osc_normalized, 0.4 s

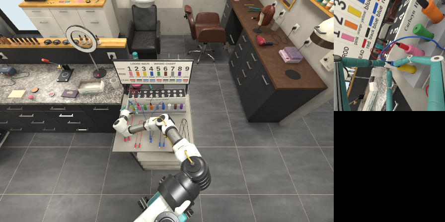R 791 -311 1010, 64 -70 -31, -14 29 -95, 24, tips 0 -19 168, 16 10 167, -16 9 167. Base. Head -42 57. Camera 29 -53 2043, 40 -35 -85, -66 -75 0

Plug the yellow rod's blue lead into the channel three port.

[-0.043, 0.049, 0.010, 0.000, 0.000, 0.000, 0.72, 0.000, 0.000, 0.000, 0.000, 0.000, 0.000, 0.000, 0.000, 0.000, 0.000, 0.000, 0.000, 0.000, 0.000]
